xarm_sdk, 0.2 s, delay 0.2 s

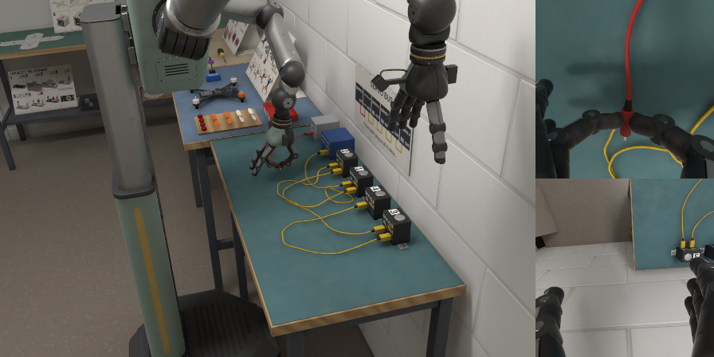R 458 -614 433, 0 0 -100, 0 100 0, 126, tips 0 -75 145, 23 74 147, 0 74 147, -23 74 147. L 332 60 39, -14 -1 -99, 99 4 -14, 4, tips 0 13 128, 23 -79 145, 0 -8 131, -23 -82 144. Base. Camera -3 -1444 888, 17 85 -50, 97 -23 -6
right.set_servo_cartesian([457.6, -613.6, 433.1, 179.9, -0.1, -180.0])
right.set_gripper_position(850)
right.move_thumb(0.0, -75.3, 145.1)
right.move_index(23.0, 73.6, 146.7)
right.move_middle(0.0, 73.6, 146.7)
right.move_ring(-23.0, 73.6, 146.7)
left.set_servo_cartesian([331.7, 60.1, 39.1, -171.9, 0.5, 92.6])
left.set_gripper_position(26)
left.move_thumb(0.0, 13.3, 128.4)
left.move_index(23.0, -79.0, 144.7)
left.move_middle(0.0, -8.3, 130.8)
left.move_ring(-23.0, -82.2, 143.5)
base.move(0.0, 0.0, 0.0)

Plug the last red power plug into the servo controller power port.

right.set_servo_cartesian([457.4, -613.9, 432.8, 179.9, -0.1, -180.0])
left.set_servo_cartesian([356.6, 82.9, 40.8, -168.3, 0.7, 109.6])
left.set_gripper_position(0)
left.move_thumb(0.0, -6.7, 114.7)
left.move_index(23.0, -78.0, 144.7)
left.move_middle(0.0, 21.3, 104.9)
left.move_ring(-23.0, -80.4, 144.3)
base.move(0.0, 0.1, 0.0)
